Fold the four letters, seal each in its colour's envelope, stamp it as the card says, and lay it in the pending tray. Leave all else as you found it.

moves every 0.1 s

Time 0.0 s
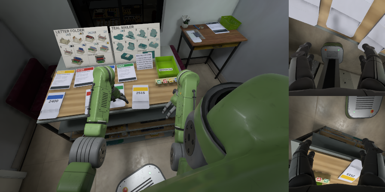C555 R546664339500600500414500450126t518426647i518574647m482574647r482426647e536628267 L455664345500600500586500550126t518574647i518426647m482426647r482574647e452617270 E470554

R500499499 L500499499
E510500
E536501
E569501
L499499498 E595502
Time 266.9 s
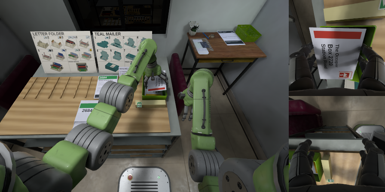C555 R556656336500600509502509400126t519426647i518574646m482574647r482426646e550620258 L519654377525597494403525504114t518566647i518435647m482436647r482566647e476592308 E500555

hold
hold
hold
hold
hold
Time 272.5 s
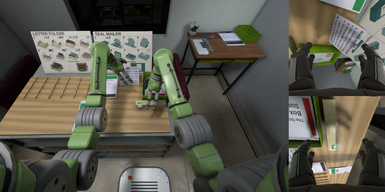C555 R507649348481597489505490401126t519426647i518574646m482574647r482426646e538604281 L470644392533588535470474592126t518573647i518428647m482428647r482572647e450614296 E500555

hold
B500503500
B501511501
B502523501
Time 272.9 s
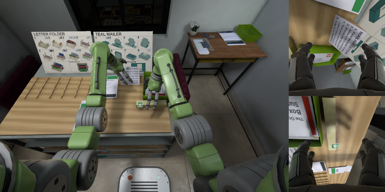C555 R506649348480597489505490401126t519426647i518574646m482574647r482426646e537604281 L469644392532588535470474592126t518573647i518428647m482428647r482572647e449614297 E500555

B503535502
B504545502
B505553502
L497499499 B505558502
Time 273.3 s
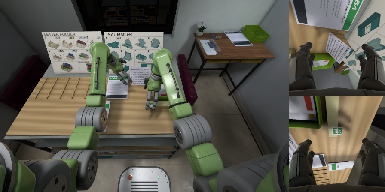C555 R506649348481597489505490401126t519426647i518574646m482574647r482426646e541603281 L469644392533588535470474592126t518573647i518428647m482428647r482572647e452614296 E500555

B505560502
B505560502
B505557502
B504552503
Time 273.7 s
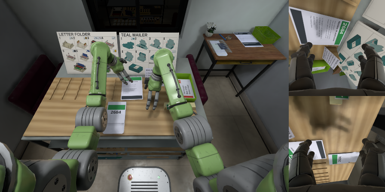C555 R507649348481598489505490401126t519426647i518574646m482574647r482426646e539604281 L470644392533588535470474592126t518573647i518428647m482428647r482572647e450614297 E500555

B504544502
B503535502
B502523501
B501511500
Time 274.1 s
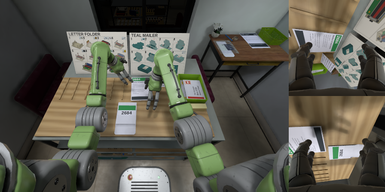C555 R508649347481598489505490401126t519426647i518574646m482574647r482426646e541604281 L471644392533588535470474592126t518573647i518428647m482428647r482572647e453614296 E500555

hold
hold
hold
hold
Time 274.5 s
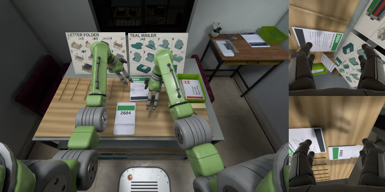C555 R507649348481597489505490401126t519426647i518574646m482574647r482426646e537604281 L469644392532588535470474592126t518573647i518428647m482428647r482572647e449614297 E500555

L496500499
hold
hold
hold
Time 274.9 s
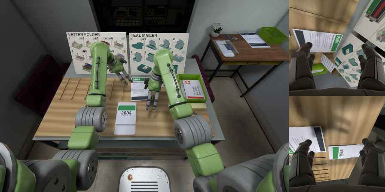C555 R507649348481598489505490401126t519426647i518574646m482574647r482426646e539604281 L470644392533588535470474592126t518573647i518428647m482428647r482572647e450614296 E500555

hold
Lt500497501i500501500m500501500r500499500
Lt500473509i500508503m500513505r500492504
Lt500441509i500529509m500533509r500471509
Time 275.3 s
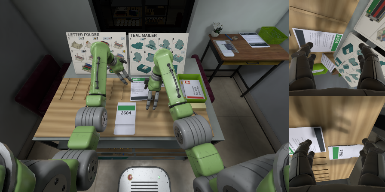C555 R507649348481597489505490401126t519426647i518574646m482574647r482426646e538604281 L470644392533588535470474592120t518566650i518430648m482431648r482571648e450614297 E500555

Lt500416497i500552509m500552508r500448509
Lt500413475i500550506m500550504r500448505
Lt500444476i500535501m500535500r500466501
Li500515499m500516499
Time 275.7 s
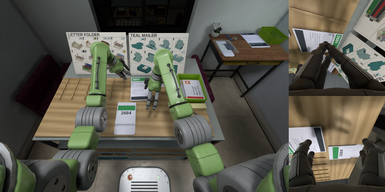C555 R507649348481598489505490401126t519426647i518574646m482574647r482426646e538604281 L470644392533588535470474592000t518477644i518468658m482486656r482517657e450614297 E500555

Lt500490494i500518498m500507499r500494499
Lt498495495i500523494m500506494r500493494
Lt490509502i500526479m500506480r500490480
Lt486518502i500522461m500504462r500497462
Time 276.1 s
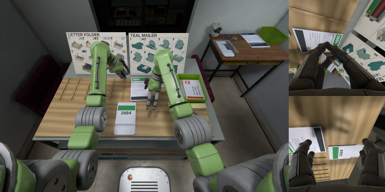C555 R507649348481598489505490401126t519426647i518574646m482574647r482426646e538604281 L470644392533588535470474592000t513482645i518475651m482495645r482507645e450614297 E500555

Lt486520501i500514456m500496462r500503460
Lt494513500i500508468m500495473r500504473
Lt496508500i500498485r500503486
Li500498495m500496497r500502494
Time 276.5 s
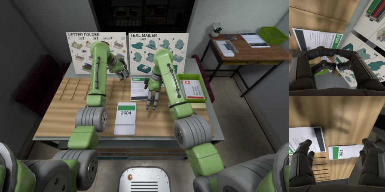C555 R507649348481597489505490401126t519426647i518574646m482574647r482426646e538604281 L470644392533588535470474592000t501500646i518489611m482490612r482510611e450614297 E500555

Lt498502500m500498496
R500502499 L500501500t499500500i500499498
R500509499 L500506504i500500499
R499518499 L501514509t500499500
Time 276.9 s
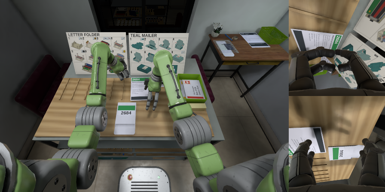C555 R507651348481598489505490401126t519426647i518574646m482574647r482426646e538605281 L470646394533588535470474592000t500501646i518488609m482489608r482511608e450614297 E500555

R499529499 L501524515t500498500i500501499
R498533498 L502531520t500499501
R498528498 L502533522t500500501
R499518499 L502530520
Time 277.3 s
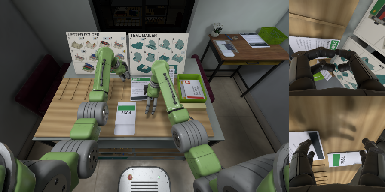C555 R506664347481597488505489401126t519426647i518574646m482574647r482426646e538612280 L470659402533588534471475592000t500500647i518489608m482489608r482511608e450613302 E500555

R500508499 L501522514
L500513508
L500505503
hold
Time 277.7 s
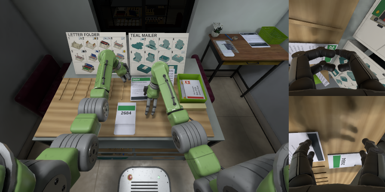C555 R506665347481597489505490401126t519426647i518574646m482574647r482426646e538613280 L470664406533588535470474592000t500500647i518489608m482489608r482511608e450612306 E500555

hold
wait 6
L501499498
hold
hold
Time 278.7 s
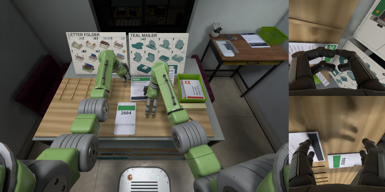C555 R506665347481597489505490401126t519426647i518574646m482574647r482426646e538613280 L471664406533588535470474592000t500500647i518489608m482489608r482511608e450612306 E500555

hold
R501506499 L501503499
R501512499 L501507499
R501514499501500501500 L502509500
R500512499 L502509500
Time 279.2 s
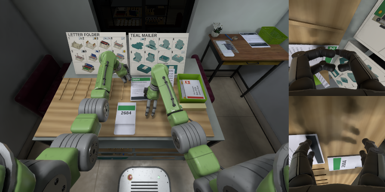C555 R506669348480597489506490401126t519426647i518574646m482574647r482426646e538615280 L471667406533588535470474592000t500500647i518489608m482489608r482511608e450612306 E500555

R501511499 L502509499
R500508499 L501509499
L501509499
L501508499
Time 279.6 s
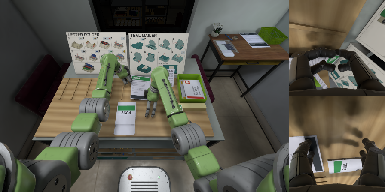C555 R506672348480597490505491401126t519426647i518574646m482574647r482426646e539617279 L471671406533588535470474592000t500500647i518489608m482489608r482511608e450613307 E500555

L504505499
L506503499
L508501500500500499500
Rr500501501 L509499499
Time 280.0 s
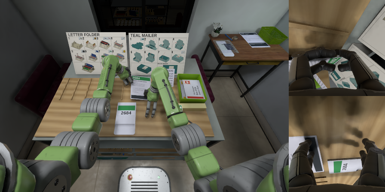C555 R506672348480598490505491401126t519426647i518574646m482574647r482426646e539617279 L473673406533588535470474592000t500500647i518489608m482489608r482511608e451613307 E500555

Rt499500500 L509495498
L508491497
R500501499499500498500 L506487496
R499501499499500497500 L505484495
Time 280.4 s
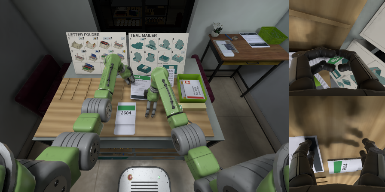C555 R506672348481598490505491401126t518426647i518574646m482574647r482426647e538617279 L477670406533587535470474592000t500500647i518489608m482489608r482511608e453613306 E500555

R498500498499500495500t500499500r500501500 L505481492501503501500
R498500498499500492500 L505480489502506501500
R497500499500500490500 L505478484503509500500
R497501499500500490500 L504477479504512499500
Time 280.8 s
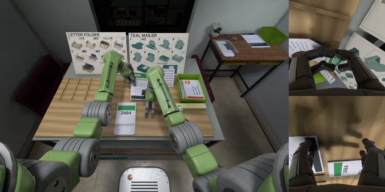C555 R506672348491599491504491400126t518426647i518574646m482574647r482426647e536616280 L479662402535587535477472593000t500500647i518489608m482489608r482511608e453615302 E500555

R497501498499500491500t501500500 L503479474505514498500
R498500498499500494500 L502482469505516497500
R499501498499500497500 L502488467505516496500
R500501498 L502493467504515496500
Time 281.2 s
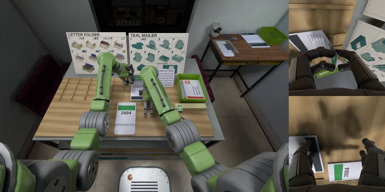C555 R505672348499600491503491400126t519425647i518574646m482574647r482426646e533615282 L480654390545583534495465593000t500500647i518489608m482489608r482511608e451620294 E500555

L502499469502514496500
R501500499t500501500 L501503473501513496500
L501507477500511497500
R500499498 L500510481499509497500
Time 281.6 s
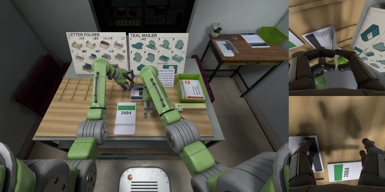C555 R505672348500600490503490401126t519425646i518574646m482574647r482426646e533614282 L481655379554580527510462592000t500500647i518489608m482489608r482511608e449624287 E500555

R501494495t500502500 L500512486498507498500
R502489490500499501500 L501514489498504499500
R503486483500499504500t500500501 L501515493498501500500
R505485477500500507500t500499500 L501516494497499501500
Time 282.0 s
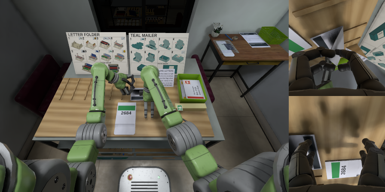C555 R506669344497600490504491401126t519427646i518574646m482574647r482426647e535614278 L481661374557579521515464592000t500500647i518489608m482489608r482511608e448626284 E500555

R506486479499500510500 L502515495495495503500
R506487486499500512500 L502515496494492505500
R504490492499500511500r500499500 L502515497493490505500
R503494496499500508500 L501514498493490505500
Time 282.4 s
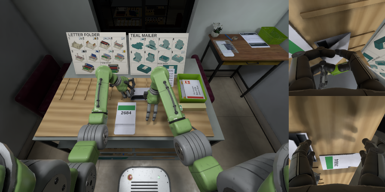C555 R507663338483598490505491401126t519426646i518574646m482574647r482426647e540614271 L481668373551584520508473596000t500500647i518489608m482489608r482511608e450627284 E500555

R501497502499500506500 L501510498494493504500
R499499508499500506500 L500506497496495503500
R498499517498500508500r500501500
R497500524498500510500
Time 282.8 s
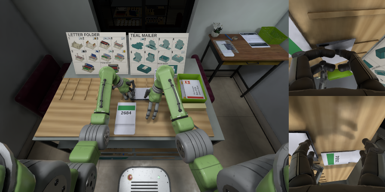C555 R506663342473596488506489401126t519426646i518574646m482574647r482426647e541613274 L481671372546587518501479598000t500500647i518489608m482489608r482511608e451627284 E500555

R497501532499500510500
R496504537500500508500 L501500500
R496506540
R495508538
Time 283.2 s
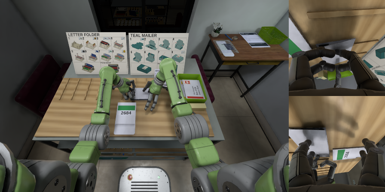C555 R505664354463592486508488401126t519426646i518574646m482574647r482426647e541611289 L481671372546587518501479598000t500500647i518489608m482489608r482511608e451627284 E500555

R497507530
R498505520
R499502510
hold
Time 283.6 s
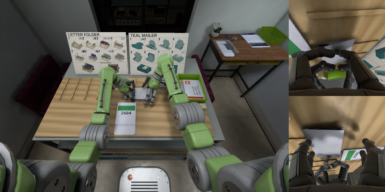C555 R503667365463592486508488401126t519426646i518574646m482574647r482426647e539608298 L481671372546587518501479598000t500500647i518489608m482489608r482511608e451627283 E500555

R500499499501500500500 L500499498
hold
hold
hold
hold
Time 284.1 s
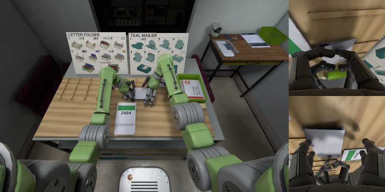C555 R503667366463592487508489401126t519426646i518574646m482574647r482426647e539609298 L481671372546587518501479598000t500500647i518489608m482489608r482511608e451627284 E500555

R494501499500501500500
R489503499500502500500 L500498499
R491504498 L499491499
R496505498 L497483499499500501500
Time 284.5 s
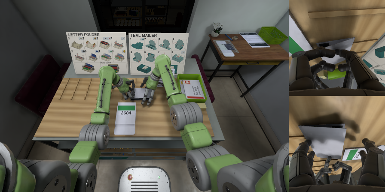C555 R500668366463592487506489401126t519426646i518574646m482574647r482426647e538609298 L481669372546587518501479598000t500500647i518489608m482489608r482511608e451627284 E500555

R499506498 L496476499498499505500
R500507497 L498475500497498510500
R501509496 L502484501495498516500
R501512494 L505495501493497521500
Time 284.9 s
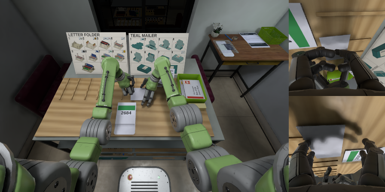C555 R500670366463592489506490401126t518425646i518574646m482574647r482426647e538611297 L480662372534593515501483599000t500500647i518489608m482489608r482511608e454622288 E500555

R501515494 L506501502492497524500
R500517494t501503502 L506502503492497524500
R500517495 L505502504492497524500
Rt502505503 L505503504493497523500
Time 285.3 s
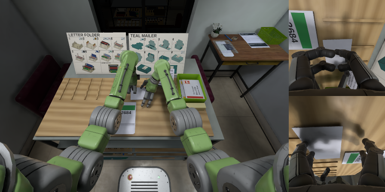C555 R500672367463593493506495400126t516418643i518574646m482574647r482426647e538613296 L481663374496600503500497600000t500500647i518489608m482489608r482511608e463614298 E500555

R500510498t503510504 L504502503494497519500
R500505499t504513505 L503501501496498513500
R500500501t504514505 L501500500498499507500
R501496501t504513505
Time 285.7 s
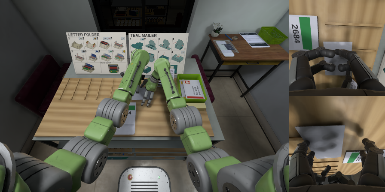C555 R499671367463592491506493400126t518423645i518574646m482574647r482426647e538612296 L482663373480598498498502600000t500500647i518489608m482489608r482511608e470608301 E500555

R501493500t503512505
R501492499t503511504
R501494498t501507502 L500498498
R500496498t500502500
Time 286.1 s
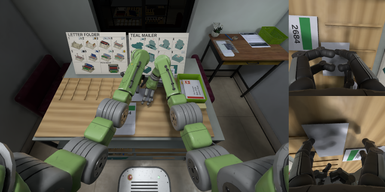C555 R500668367463592488506490401123t521435650i518574646m482574647r482426647e538609298 L482663373480598498498502600000t500500647i518489608m482489608r482511608e470608301 E500555

Rt498494498
Rt498492497
Rt498493498
hold
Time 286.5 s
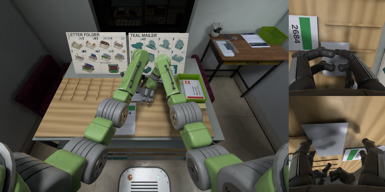C555 R500668366463592487506489401126t518426647i518574646m482574647r482426647e538609298 L482663373480598498498502600000t500500647i518489608m482489608r482511608e470608301 E500555

L500500499
L499500499
hold
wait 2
Lt501504501i500499504m500499504r500501504
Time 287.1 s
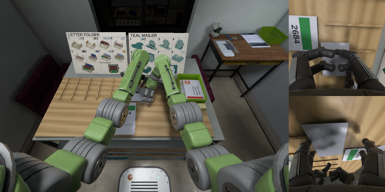C555 R500668366463592487506489401126t518426647i518574646m482574647r482426647e538609298 L481663373480598498498502600000t500500647i518489608m482489608r482511608e470608301 E500555

Lt505522506i500491521m500490521r500510521
Lt509545507i500467537m500467537r500533537
Lt513557501i500450533m500450533r500550533
Lt513551495i500448517m500448517r500552517
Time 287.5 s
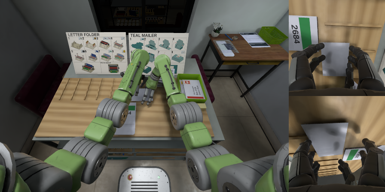C555 R500668366463592487506489401126t518426647i518574646m482574647r482426647e538609298 L481663373480598498498502600084t511551653i518450647m482450647r482550647e470608301 E500555

Lt509532493
Lt505515495i500484498m500484498r500516498
Li500495499
hold
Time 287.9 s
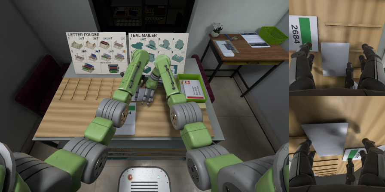C555 R500668366463592487506489401126t518426647i518574646m482574647r482426647e538609298 L481663373480598498498502600126t518573647i518426647m482426647r482574647e470608301 E500555

R503500496
R508500492
R511500488
R511501488
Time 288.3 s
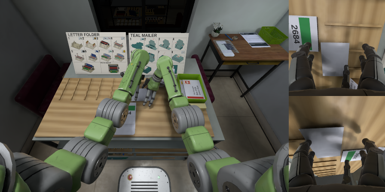C555 R503668363463592488506489401126t518426647i518574646m482574647r482426647e539610295 L481663373480598498498502600126t518574647i518426647m482426646r482574646e470608301 E500555

R509503490
R506506495
R502505499 L500500499
hold
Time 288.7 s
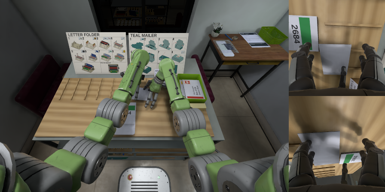C555 R505670362463592488506489401126t518426647i518574646m482574647r482426647e540612293 L481663373480598498498502600126t518574647i518426647m482426646r482574646e470608301 E500555

hold
R500501498
Rt500500499
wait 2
Rt501500500 L503504497t500495500i500505500m500506500r500495500
